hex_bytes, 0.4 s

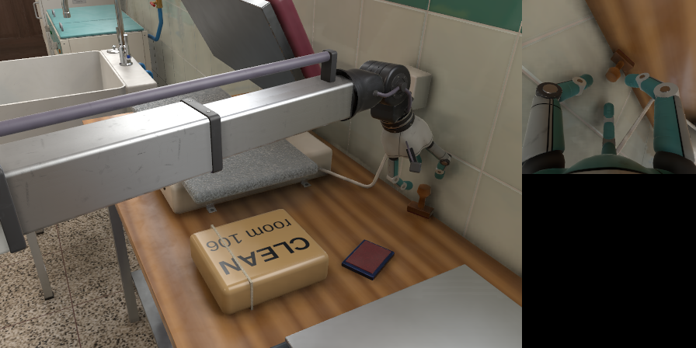R 325 468 827, 48 84 24, -76 27 59, 54, tips 0 -35 147, 30 17 147, -30 17 147. Camera 573, 0 50 87, 100 0 0

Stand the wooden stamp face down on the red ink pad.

7A87D183D8008008009DF800800800800800800800800800
